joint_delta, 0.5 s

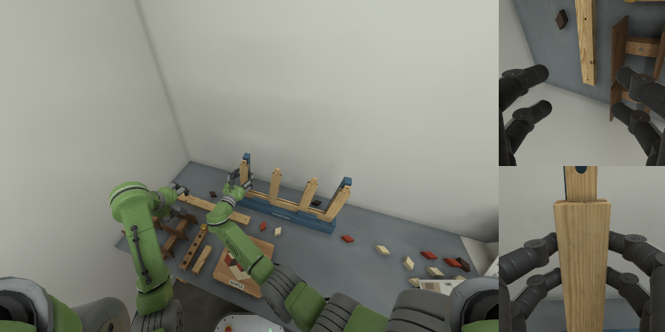R joints -43 13 19 56 -70 -75 -157, 657 26 235, 93 -36 0, -36 -93 0, 32, tips 18 -23 146, 18 24 146, -18 24 146, -18 -24 146. L joints 16 -21 46 115 63 -139 18, 477 272 279, 55 0 -83, -76 41 -51, 58, tips 19 37 146, 18 -37 146, -18 -37 147, -18 37 147. Torso joints 841. Base. Head 0 45. Camera 115 2 830, 71 0 -71, 0 -100 0

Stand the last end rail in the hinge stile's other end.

R500500499499501501501505t500497500i500503500m500503500r500497500 L500500500500500500500501t500500500i500499500r500501500 B500500500
